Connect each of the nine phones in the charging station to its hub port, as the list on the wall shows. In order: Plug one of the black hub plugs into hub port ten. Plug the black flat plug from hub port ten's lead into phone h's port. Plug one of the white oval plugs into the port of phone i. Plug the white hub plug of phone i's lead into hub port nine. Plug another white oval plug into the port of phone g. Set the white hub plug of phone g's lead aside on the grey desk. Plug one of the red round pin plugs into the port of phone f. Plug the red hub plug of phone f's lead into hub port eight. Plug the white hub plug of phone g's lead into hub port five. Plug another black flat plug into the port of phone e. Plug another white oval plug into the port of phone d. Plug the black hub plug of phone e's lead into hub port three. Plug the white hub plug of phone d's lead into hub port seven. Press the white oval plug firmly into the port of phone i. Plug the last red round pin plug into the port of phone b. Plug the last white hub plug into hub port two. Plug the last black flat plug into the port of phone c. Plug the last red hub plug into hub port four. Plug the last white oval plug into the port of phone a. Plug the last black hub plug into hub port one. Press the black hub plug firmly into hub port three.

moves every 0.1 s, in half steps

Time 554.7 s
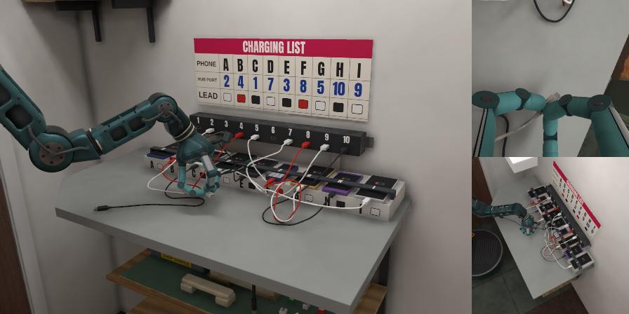C519 R479608495532585459454476414004t500484637i500500630m487507636e395572478

R447456547496444500500t500508494i499499499m511494492
R437478555491444500500t500510493i497498497m513493490
R430492561492444499500t500511492i495497496m514492489
R424498565492444499500t500512491i495497495m516491487
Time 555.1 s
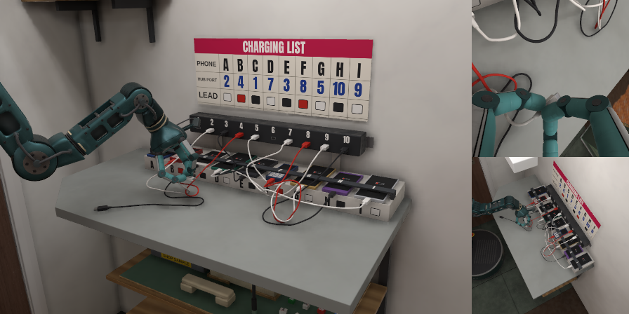C519 R465604508548583472493471404006t500485637i497498628m487507636e385576477

R419500565492444499500t500513490i495497495m518490485
R417502569494444499500i497498497
R417502570497444501500i499499500
R420500572498446504500
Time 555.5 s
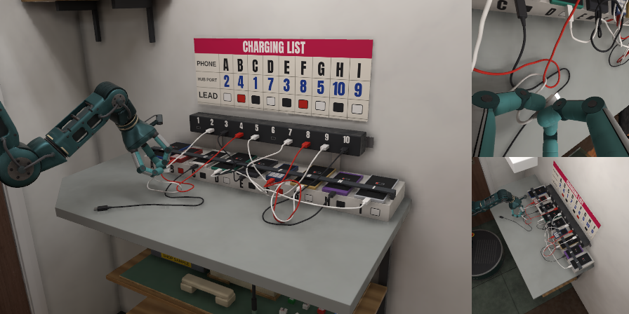C519 R448603523557582491533468411008t500484637i494496625m487507636e375579475

R424498574498444504500
R433498578498444504500
R439500578498442505500
R453502582498442505500
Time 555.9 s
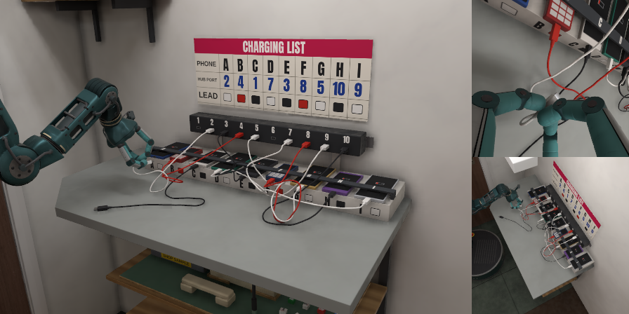C519 R433603541554583514567467434008t500484637i494496625m488507636e373579477

R467504586498442505500
R481508592499442506500
R493510595502444510500
R505512587503452512500
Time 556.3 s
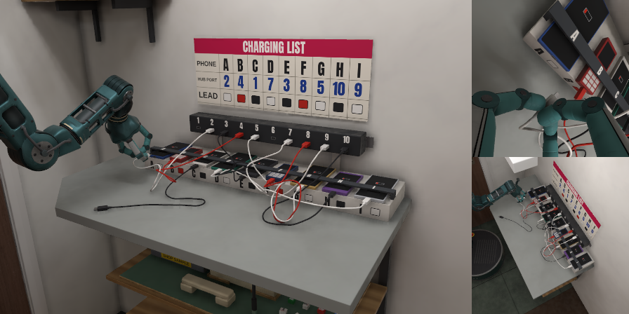C519 R429605561539585534590471467008t500484637i494496625m488507636e381575488

R514512574503460512500
R514508552502472510500
R510506533502482505500
R498508505503490503500t500512491i502501502m515491488
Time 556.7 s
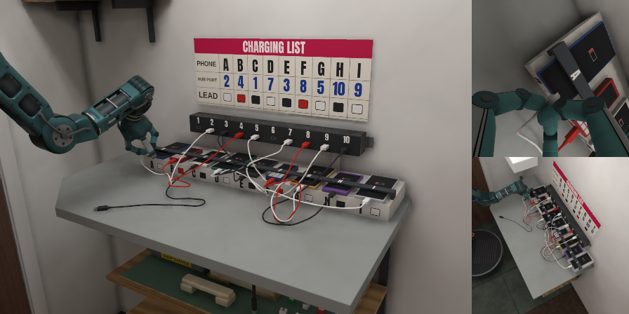C519 R431607572527587541596477485008t500484637i494496625m488507636e390568497

R488512484t500509494i506503505m511494493
R489518480t500507495i508505506m508496494
R494522489
R497516497i504502503
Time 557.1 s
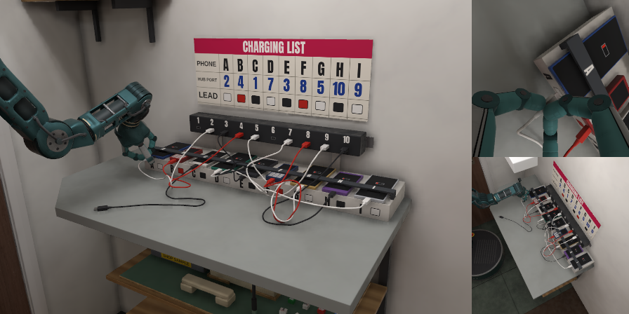C519 R429611569526587542596478486003t500485637i500500630m487507636e388570494

hold
hold
hold
R503498503500502500500
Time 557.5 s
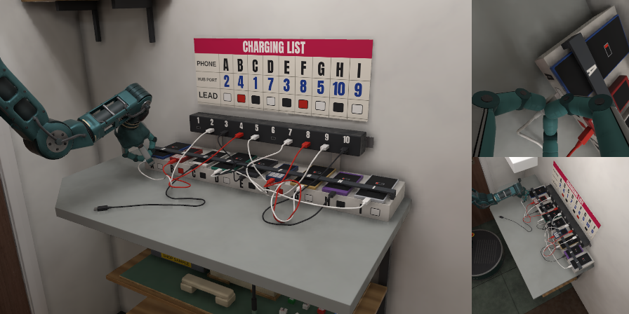C519 R429612569526587542596478485004t500485637i501501631m487507636e388570494

R503498508499502502500
R505500509
R505500509
hold
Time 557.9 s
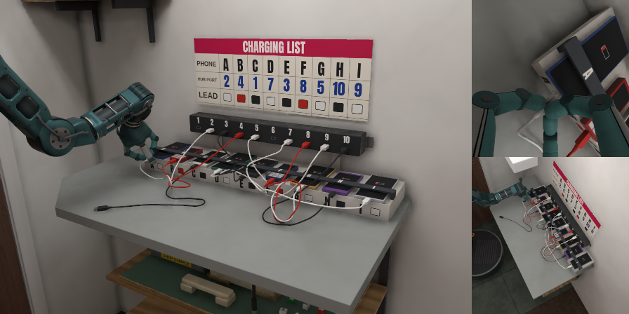C519 R430612570526587541596478485004t500485637i501501631m487507636e389569495

R502496501
R500498500
R502502501
R501502503
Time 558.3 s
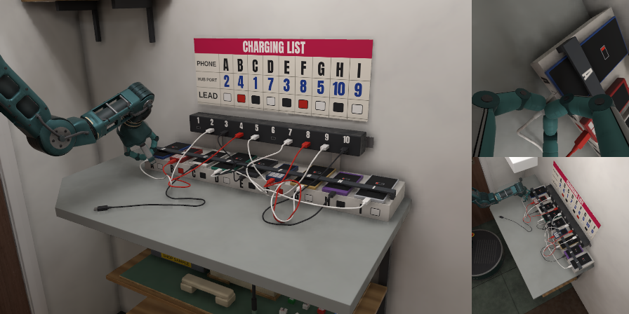C519 R430611571526587541596478485004t500485637i501501631m487507636e389569496

R502500505
R502500505
R505500504i499499499m510495493
Rt500508494i497498497m511494492
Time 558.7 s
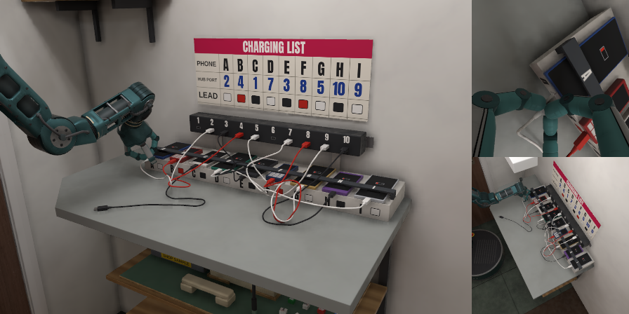C519 R431611571526587541596478485004t500485637i501501631m487507636e389568496

R503500503t500510493i496497496m513493490
Rt500511492i495497495m514492489
Rt500512491i495497496m516491487
Rt500514489i494497495m519490484
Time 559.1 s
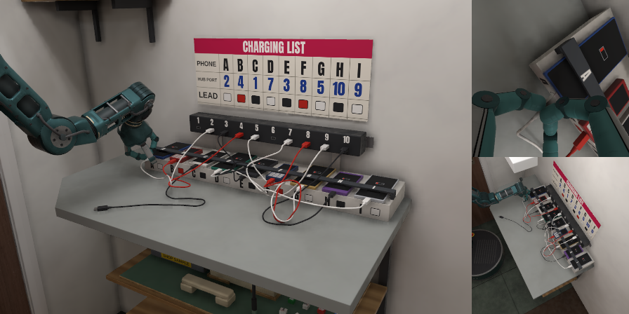C519 R431611571526587541596478485007t500485636i496498626m487507636e389568496

R504500506t500515489m519489484
R505500509503500499500m520489483
R505498509515500491500i499499500m520489483
R507498510527500483500
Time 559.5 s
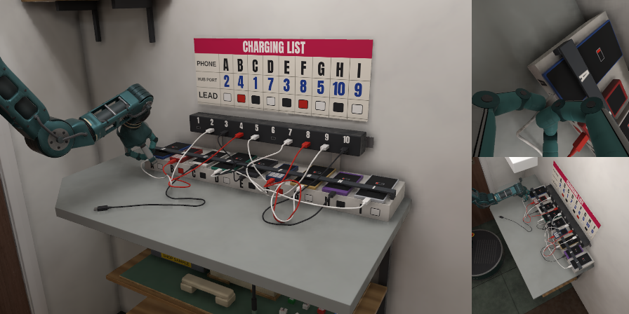C519 R431611572528585545596477484009t500485637i492496624m487507636e388569495

R507498510534500478500
R506496511534500478500
R506496511530500481500
R507498510524500484500
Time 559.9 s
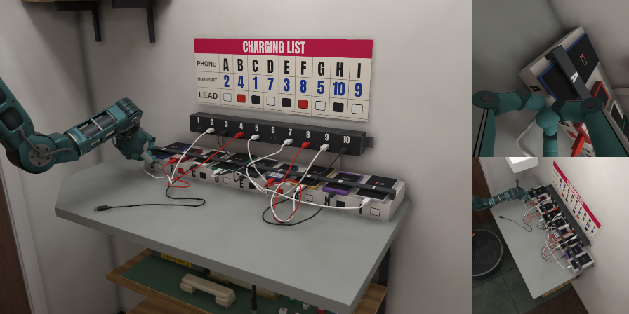C519 R431611573540567563592467477009t500485637i492496624m487507636e381576486

R507496510516500489500
hold
hold
R504498506t500512491m515492488
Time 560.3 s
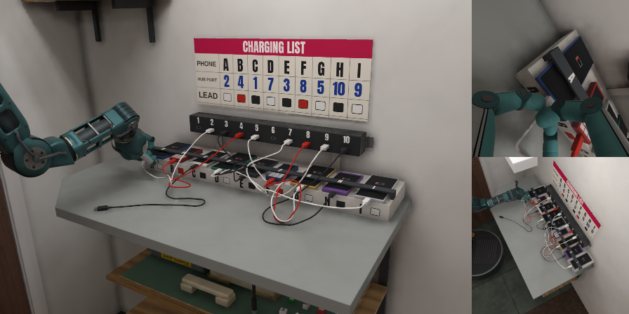C519 R432610573542563566591465476009t500485637i492496624m487507636e379577483

R503498503t500504497m506497497
R501500503t500499500m499500500
Rt500498500i501501500
R500500500t500498500i502501500m498501500
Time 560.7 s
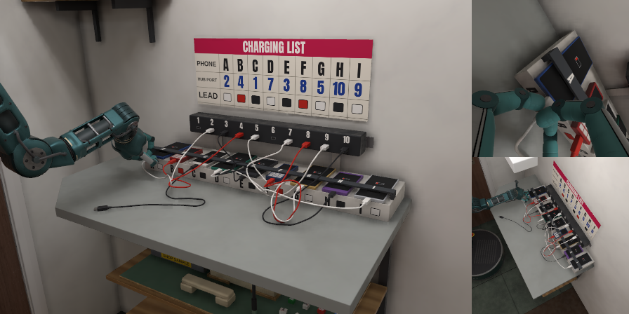C519 R432610573542562566590465475010t500483637i493496624m487508636e379577483

R499500497t500497500i503502501m497501500
R498498495t500495500i508505503m495503500
R496496494t500497500i517510508
R498496495t500500499i518511509m498501500
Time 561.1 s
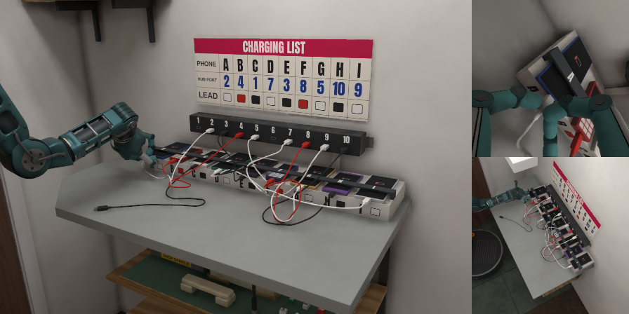C519 R431610572542562566590465475013t500479637i503502629m482510636e378577482

Ri515509508
Ri509505505
Rt500501500i505503503
R500498500
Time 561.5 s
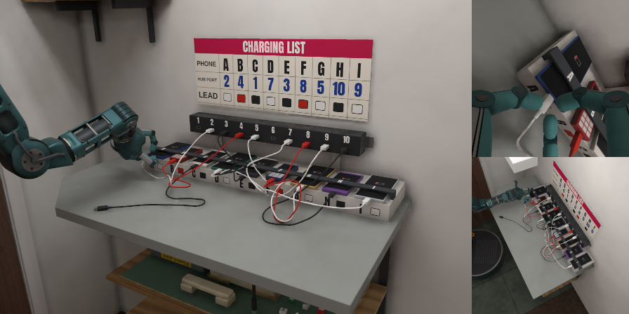C519 R431610572542562566590465475021t500481636i515509635m483510636e378577482

R498490499i502501501
R497482497
R494470493
R493464490
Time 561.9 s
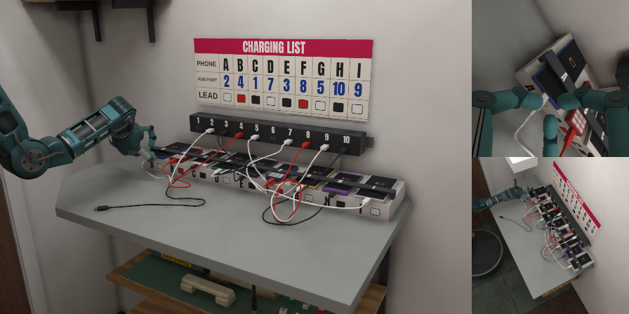C519 R430605571542562566590465475022t500481636i517510636m483510636e378577482

R496476494
hold
hold
R500498500
R500490500e498492499
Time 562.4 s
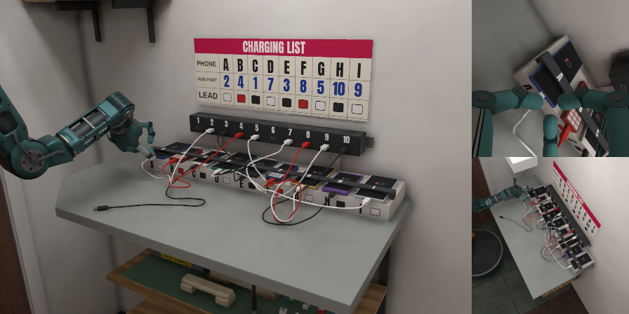C519 R430602570542562566590465475022t500481636i517510636m483510636e378577482

R500476500e498476499
R500462500e498462499
R500450500e500456500
R500446500e502456501
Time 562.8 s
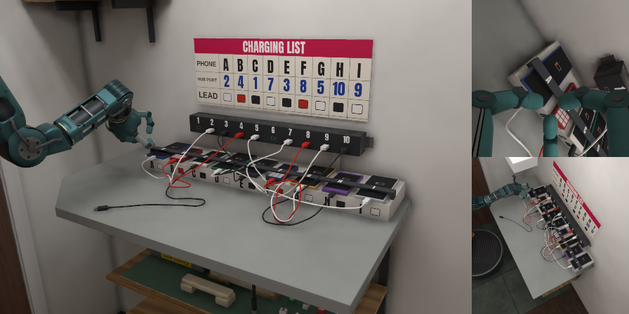C519 R430593570542562566590465475022t500481636i517510636m483510636e378570482

R500452500e500458500
R500458500e498460499
R500462500e498460499
R500460500e498460499
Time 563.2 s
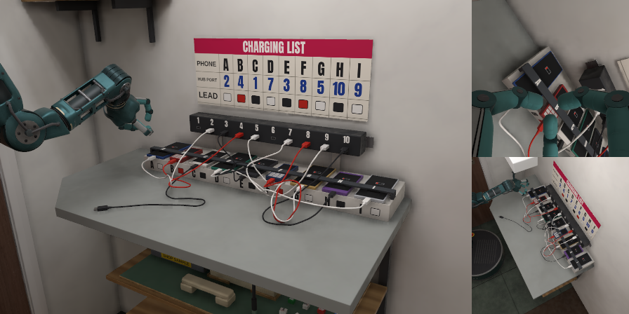C519 R430584570542562566590465475022t500481636i517510636m483510636e378561482

R500466500e497460497
R500482500e497470497
hold
hold
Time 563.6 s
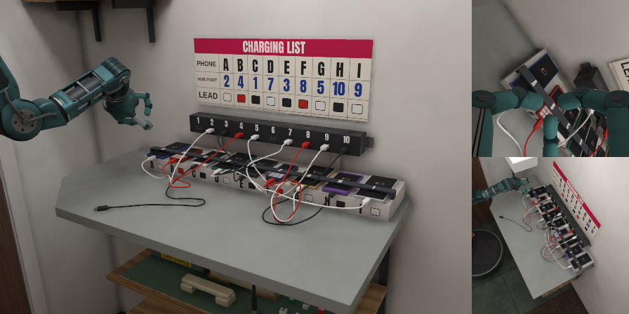C519 R430581570542562566590465475022t500481636i517510636m483510636e378555482

hold
hold
R501498498501498498500
R499504493498490495500
R496514485494478489500
